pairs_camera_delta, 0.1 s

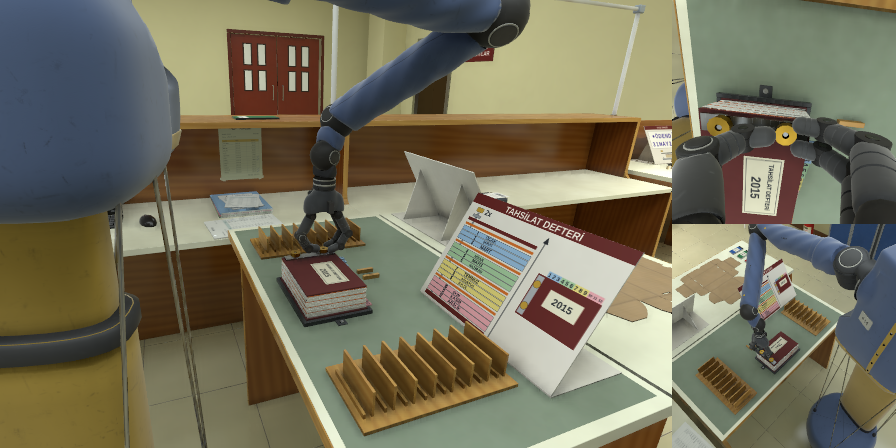R -36 74 1148, -3 95 32, 90 -11 41, 18, tips 0 -21 159, 15 19 160, -15 19 160. Base. Camera 1333, 3 -94 -33

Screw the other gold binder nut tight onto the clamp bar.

position x=+0 y=+1 z=+1 rotation rx=-0.1 ry=+2.8 rz=+1.0 grip=-2 thumb thumb_x=+0 thumb_y=-2 thumb_z=+0 index index_x=+0 index_y=-3 index_z=+0 middle middle_x=+0 middle_y=-5 middle_z=+0 | base forward=+0 left=+0 turn_left=+0.0
